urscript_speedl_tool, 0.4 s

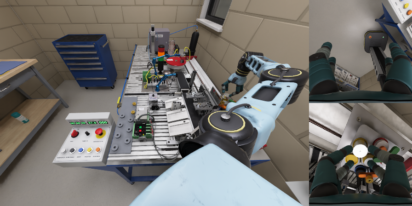R 497 445 532, -1 100 -1, 53 0 -85, 29, tips 19 -23 131, 19 23 131, -19 23 131, -19 -23 131. L -445 267 -68, 0 100 0, 70 0 72, 112, tips 19 66 131, 19 -66 131, -19 -66 131, -19 66 131. Base. Head -46 46. Camera 571, 0 72 70, 100 0 0

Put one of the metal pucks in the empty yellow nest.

speedl(in_tool([0.001, -0.001, 0.005, 0.00, 0.00, 0.00]), a=5) # right
rq_move(188) # right
set_thumb([0.000, 0.000, 0.000]) # right
set_index([0.000, 0.000, 0.000]) # right
set_middle([0.000, 0.000, 0.000]) # right
set_ring([0.000, 0.000, 0.000]) # right
speedl(in_tool([0.000, 0.000, 0.000, 0.00, 0.00, 0.00]), a=5) # left
rq_move(0) # left
set_thumb([0.000, 0.000, 0.000]) # left
set_index([0.000, 0.000, 0.000]) # left
set_middle([0.000, 0.000, 0.000]) # left
set_ring([0.000, 0.000, 0.000]) # left
set_base([0.000, 0.000, 0.000])
set_head([0.00, 0.00])
